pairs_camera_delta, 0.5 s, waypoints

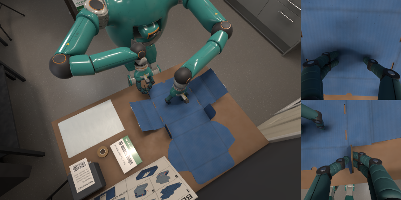R -22 -56 841, 13 66 74, -91 38 -18, 1, tips 0 -11 146, 12 7 147, -12 6 147. L 140 -1 863, 1 43 90, -91 38 -17, 60, tips 0 39 146, 12 -38 147, -12 -38 147. Base. Camera 808, 1 -40 -92

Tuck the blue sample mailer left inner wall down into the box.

R: position x=+18 y=+27 z=-21 rotation rx=+10.9 ry=-5.0 rz=+2.4 grip=-1 thumb thumb_x=+0 thumb_y=+13 thumb_z=-7 index index_x=+0 index_y=-9 index_z=-5 middle middle_x=+0 middle_y=-10 middle_z=-6 | L: position x=+0 y=+9 z=+20 rotation rx=-0.4 ry=-0.5 rz=+0.3 grip=+4 thumb thumb_x=+0 thumb_y=+6 thumb_z=+1 index index_x=+0 index_y=+0 index_z=+0 middle middle_x=+0 middle_y=+4 middle_z=+2 | base forward=+0 left=+0 turn_left=+0.0
